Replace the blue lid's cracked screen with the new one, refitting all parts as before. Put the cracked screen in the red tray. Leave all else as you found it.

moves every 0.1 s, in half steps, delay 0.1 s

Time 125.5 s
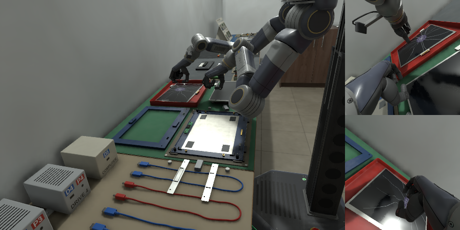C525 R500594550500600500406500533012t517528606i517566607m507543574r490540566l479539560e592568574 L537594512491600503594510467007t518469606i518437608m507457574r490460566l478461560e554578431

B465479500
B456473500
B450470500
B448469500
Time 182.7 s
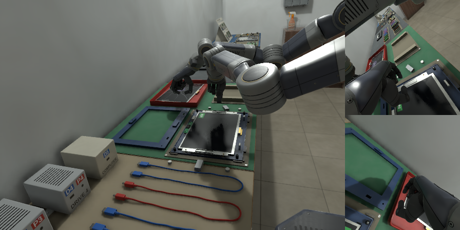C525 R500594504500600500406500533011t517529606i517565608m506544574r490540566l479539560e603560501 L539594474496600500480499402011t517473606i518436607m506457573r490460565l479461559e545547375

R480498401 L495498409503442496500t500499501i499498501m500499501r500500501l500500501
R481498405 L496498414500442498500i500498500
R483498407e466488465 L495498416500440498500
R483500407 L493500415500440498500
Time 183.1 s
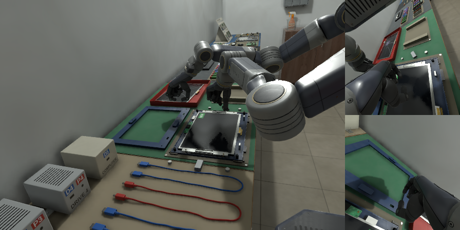C525 R495594480500600500406500533011t517529606i517565608m506544574r490540566l479539560e595560493 L537594452497600501530501405011t517472607i518434607m506456574r490460566l478461560e546552349

R481498405 L493500415500440498500
R483498407500498500500 L493500419500440498500
R483498415 L494500426498440498500e523522466
R485500426 L496500436498440498500e518518481
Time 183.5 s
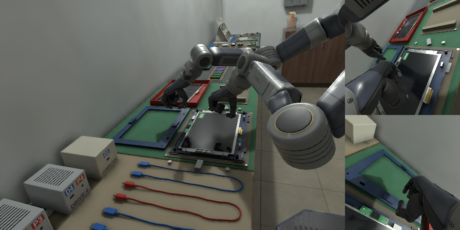C525 R491594460500600500405500532011t517529606i517565608m506544574r490540566l479539560e588557483 L535594435498600501569502427012t517472607i518434607m506456574r490460566l478461560e552558338

R489498437 L496500446498440498500e515522497
R491498450 L498502457498440498500e510522510
R493498462 L498502467498446498500
R498498479 L501500482498466498500
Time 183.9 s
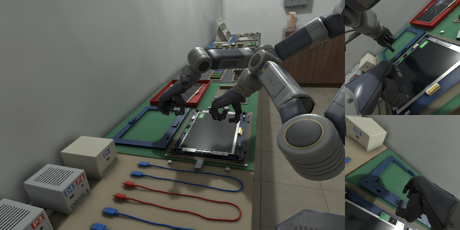C525 R489594449500600500405500532011t517529606i517565608m506544574r490540566l479539560e584555477 L534594425499600501591501459012t517472607i518434607m506456574r490460566l478461560e554562337

hold
hold
hold
L502500500
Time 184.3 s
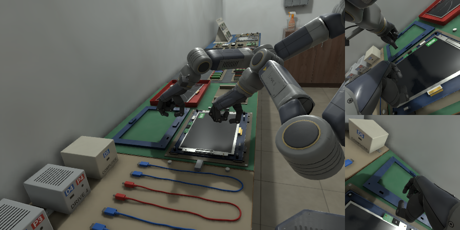C525 R488594447500600500405500532011t517529606i517565608m506544574r490540566l479539560e583555475 L534594424500600500595500468012t517472607i518434607m506456574r490460566l478461560e555563339

hold
L502500502
hold
hold
L502500500
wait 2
B503499500
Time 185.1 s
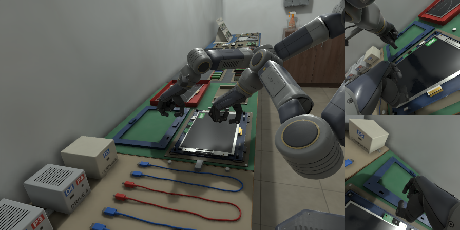C525 R488594447500600500405500532011t517529606i517565608m506544574r490540566l479539560e583555475 L534594424500600500595500468012t517472607i518434607m506456574r490460566l478461560e555563340

B510497500
B520494500
B531491499
B540488499
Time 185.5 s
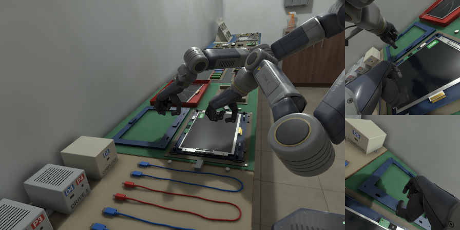C525 R482594452500600500405500532011t517529606i517565608m506544574r490540566l479539560e577555480 L528594429500600500595500468012t517472607i518434607m506456574r490460566l478461560e548563344

B546486499
B549485499
B550485498
B549486498
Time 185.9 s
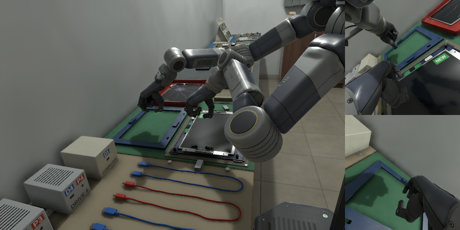C525 R466594464500600500405500533011t517529606i517565608m506544574r490540566l479539560e564555490 L512595441500600500595500468012t517472607i518434607m506456574r490460566l478461560e535563354

B545487499
B538489499
B530491499
B521494499
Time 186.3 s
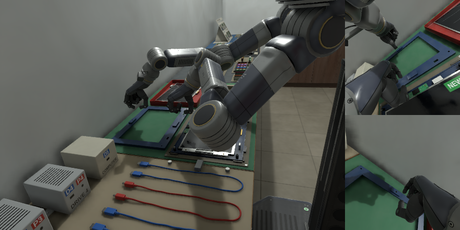C525 R450595476500600500406501533011t517529606i517565608m506544574r490540566l479539560e547555502 L496595453500600500594500467012t517472607i518434607m506456574r490460566l478461560e518563367

B510497500
hold
hold
hold
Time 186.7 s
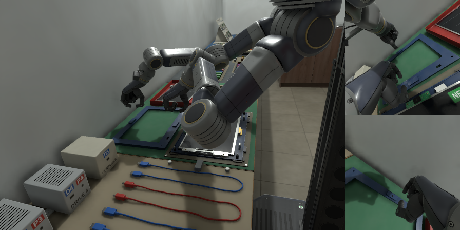C525 R448594479500600500406500533011t517529606i517565608m506544574r490540566l479539560e543555506 L493594455500600500594500467012t517472607i518434607m506456574r490460566l478461560e513563370

hold
hold
hold
hold
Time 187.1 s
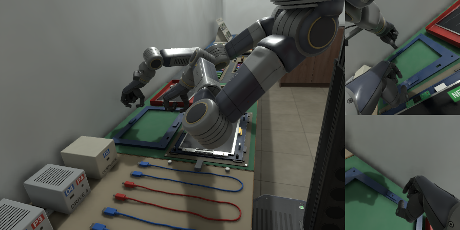C525 R447594479500600500406500533011t517529606i517565608m506544574r490540566l479539560e543555505 L493595455500600500594500467012t517472607i518434607m506456574r490460566l478461560e513563370

L504498499
hold
hold
hold
hold
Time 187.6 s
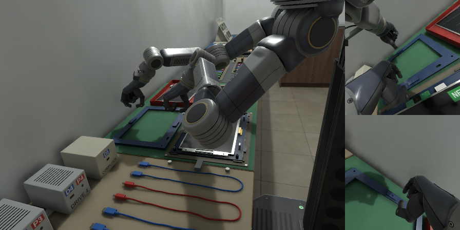C525 R448594479500600500406500533011t517529606i517565608m506544574r490540566l479539560e543555505 L493594455500600500594500467012t517472607i518434607m506456574r490460566l478461560e513563370

L502498500
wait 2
R493504505 L493504503
R482514511 L479514506
R482540511 L478542508
R491576506 L491576504e522524492
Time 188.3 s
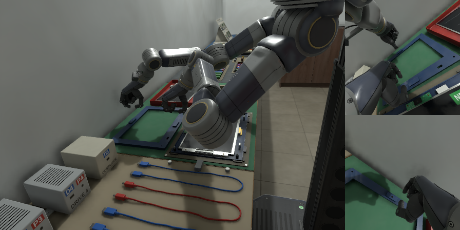C525 R445597480500600500406500533011t517529606i517565608m506544574r490540566l479539560e542554503 L490597456500600500594500467012t517472607i518434607m506456574r490460566l478461560e514564370

R502574502 L500574500e522522490
R504542501 L502542498
R504516501 L504516501
R504506501 L502506500
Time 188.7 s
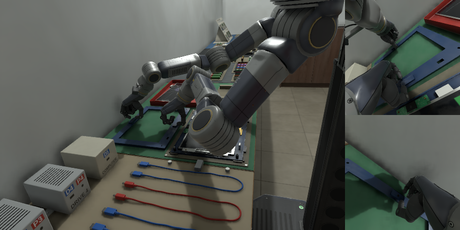C525 R444609480500600500406500533011t517529606i517565608m506544574r490540566l479539560e543557501 L489610456500600500594500467012t517472607i518434607m506456574r490460566l478461560e517568369

R502502500 L502502500
hold
hold
hold
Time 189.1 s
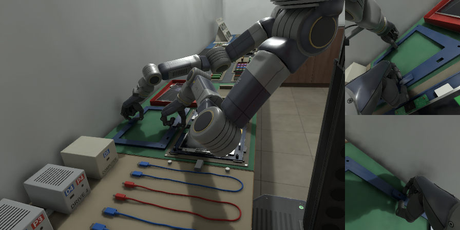C525 R444610480500600500406500533011t517529606i517565608m506544574r490540566l479539560e543557501 L489610456500600500594500467012t517472607i518434607m506456574r490460566l478461560e518568369

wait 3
R504498503 L502498500
hold
R504498501
hold
Ri500499500 L502498500t501499499
R502498500t500505500i500495500 Lt500495500i500505501
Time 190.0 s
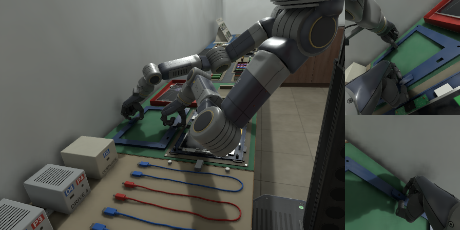C525 R444610481500600500406500533011t517529606i517565608m506544574r490540566l479539560e543557501 L489610456500600500594500467011t517472607i518434607m506456574r490460566l478461560e518568369

Ri501495500 Lt500495500
Ri501495500 Li500505500
Ri501495500 Li501506500
Rt500500499i500497498 Lt500503499i500501499
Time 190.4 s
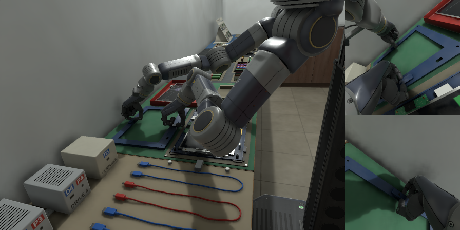C525 R444610481500600500406500533005t517533606i518561608m506544574r490540566l479539560e543557501 L489610456500600500594500467005t517467607i518438608m506456574r490460566l478461560e517568369

Rt501506496i501492495m500500497r500500497l500500498 Lt501497497i501506496m500500499r500500498l501500499
Rt502513492i503487491 Lt501489494i502511493m500500497r500500497l501500497
Rt502515492i503486492m500500497l501500497 Lt502484492i503514491
R502496500t501516491i502484491m500500497r500500497l501501497 L502496500i503514492m500500497r500500497l501500497
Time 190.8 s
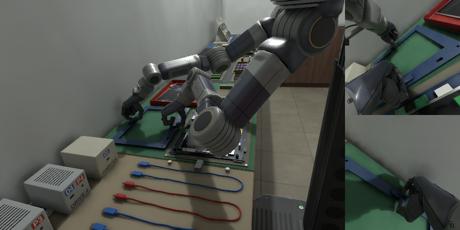C525 R444610481500600500406500533004t519533606i522560608m506544571r490540564l479539558e543557501 L489610456500600500594500467004t518467606i518440607m506456572r490460564l479461557e517568369

R504494501t500516492m500500497 L502494500t502484492i503516492m500500497r500500497l501499497
R504488501m500500497r500500497l500500498 L502490500i503516491m500500497r500500497
R502482500t502517491m500500497r500500497l500500498 L502484500t502484491m500500497r500500497l500500498
R502474500 L502474500i503516490m500500497r500500497l500500498
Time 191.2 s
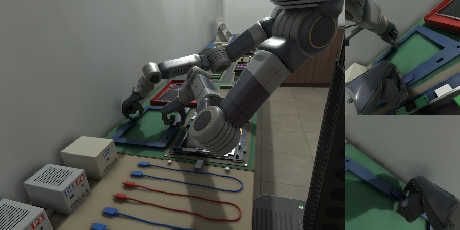C525 R444608481500600500406500533004t518533607i518559608m506544568r491540560l479540555e543557502 L489608456500600500594500467004t518467607i518441608m506456568r490460560l479460554e517567369

R502466500t502517490m500500497r499501497l500501498 L502466500
R504460501 L504460501m500500497r500499498l500499498
R504458501m500500497l500501498 L504458501e482482507
R517464505 L516464503
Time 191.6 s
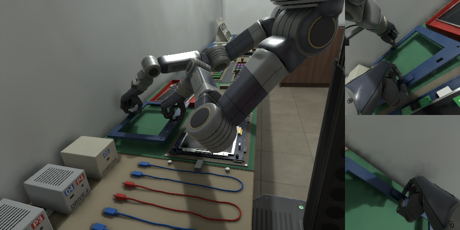C525 R444601481500600500406500533004t518533607i518559608m506544565r490541558l478541553e543555503 L489601456500600500594500467004t518467607i518441608m506456565r491459558l479460552e515566370

R535474509m500501498r500501499 L535476507m500499498r499499499l500499499
R551486511 L549486511
R558494515e534530537 L558494515
R560498515r500501499l500501499e536530535 L560498515r500499499
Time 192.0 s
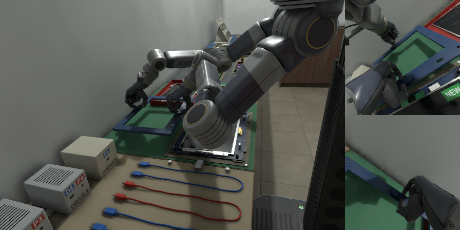C525 R453597483500600500406500533004t518533607i518559608m506545563r490542557l478541552e548560510 L499597458500600500594500467004t518467607i519441608m506455563r490458557l478459551e514565374

R559500513e535530529 L559500513498502500500
R551500511500502500500e532526522 L551500511
R543500510 L543500510
R529500505 L529498505
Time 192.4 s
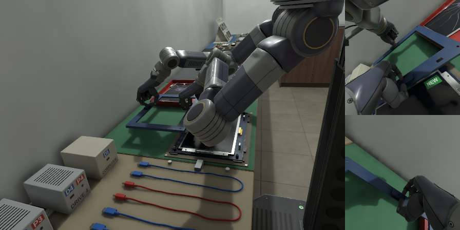C525 R464597486499600500406499534004t518533607i518559608m506545563r490542556l478542551e556566516 L510597461500600500594500466004t518467607i519441608m506455563r490458556l478459551e514567380

R514500503
hold
hold
hold
